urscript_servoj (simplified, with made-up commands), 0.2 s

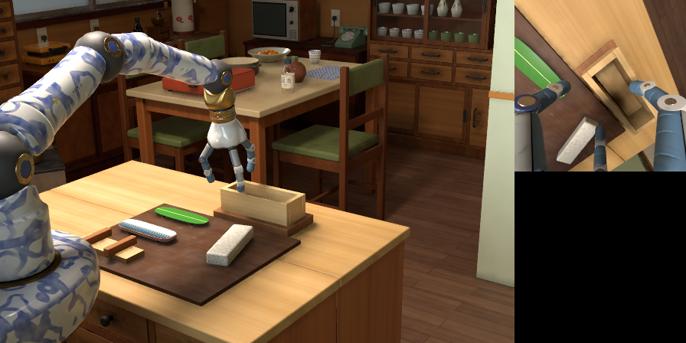R joints -16 65 -33 54 32 59 59, 723 19 116, 17 -3 -99, 32 -94 8, 95, tips 0 -57 147, 48 28 147, -48 27 147. Torso joints 549. Base. Camera -630 -933 696, 79 52 -33, 54 -84 -3
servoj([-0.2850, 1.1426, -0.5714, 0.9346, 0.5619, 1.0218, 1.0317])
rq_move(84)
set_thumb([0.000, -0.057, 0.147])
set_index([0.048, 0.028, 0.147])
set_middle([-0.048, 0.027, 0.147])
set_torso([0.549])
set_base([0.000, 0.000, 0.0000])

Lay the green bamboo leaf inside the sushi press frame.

servoj([-0.3687, 1.1608, -0.5946, 0.9217, 0.5603, 1.0839, 1.2278])
rq_move(112)
set_thumb([0.000, -0.053, 0.147])
set_index([0.038, 0.022, 0.147])
set_middle([-0.038, 0.021, 0.147])
set_base([0.000, 0.000, -0.0001])
